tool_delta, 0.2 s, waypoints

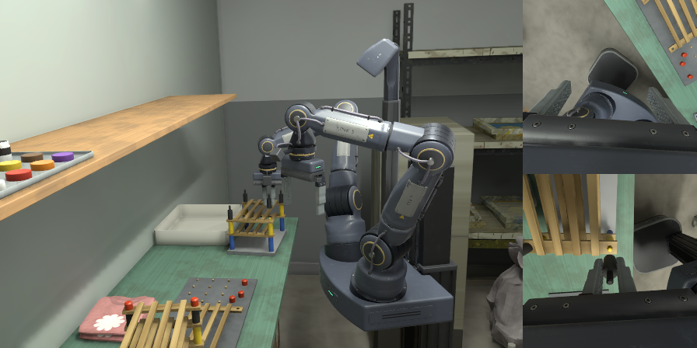R 6 571 1860, 0 100 0, 99 0 -13, 18. L 89 383 1212, 0 100 0, -62 0 79, 110. Base. Camera 793, -1 24 97, 100 4 0

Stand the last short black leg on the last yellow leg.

R500501521500500500482 L500500500
